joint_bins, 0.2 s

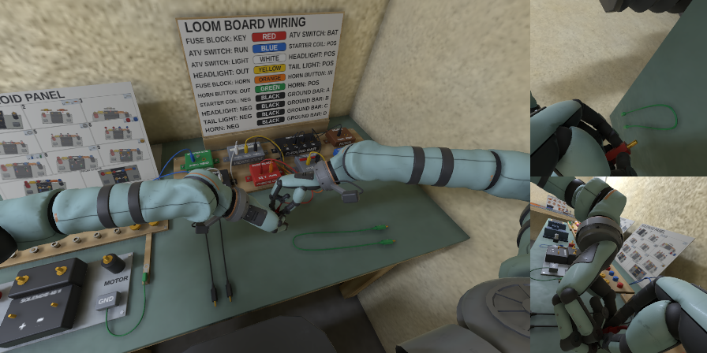R joints 49 81 -57 126 127 -34 -4, 362 -134 137, -26 48 -84, 63 75 23, 1, tips 13 30 104, 13 50 105, 5 36 61. L joints 76 33 -77 110 90 -36 -58, 361 -131 115, 46 -54 -71, 76 65 0, 0, tips 15 -29 90, 16 -47 91, 6 -38 53. Torso joints 278. Base. Head -16 43. Camera 119 -24 545, 64 -20 -74, -27 -96 2

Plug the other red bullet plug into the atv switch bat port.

128 128 128 128 128 128 128 0 128 131 127 128 125 127 128 128 127 128 128 128 128 128 128 128 1 128 128 128 128 128 128 128 128 128 128 128 128 128 128 128
